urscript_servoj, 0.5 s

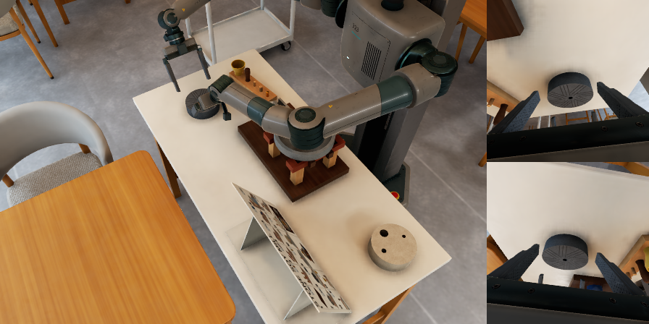R joints 80 67 -89 80 -58 76 -83, 601 -429 74, -1 56 -83, -100 0 0, 125. L joints 87 -2 -98 76 -82 48 -16, 602 -273 74, 0 -56 -83, 100 0 0, 128. Torso joints 619. Base. Camera 1015 804 1258, -27 -53 -81, -87 49 -4
servoj([1.4002, 1.1631, -1.5456, 1.4024, -1.0197, 1.3217, -1.4534]) # right
rq_move(5) # right
servoj([1.5105, -0.0333, -1.7165, 1.3200, -1.4340, 0.8323, -0.2860]) # left
rq_move(1) # left
set_torso([0.619])
set_base([0.000, 0.000, 0.0000])

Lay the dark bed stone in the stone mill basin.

servoj([1.3730, 1.1442, -1.5509, 1.4118, -1.0261, 1.2859, -1.4526]) # right
servoj([1.4847, -0.0700, -1.7340, 1.2772, -1.4567, 0.8098, -0.2688]) # left
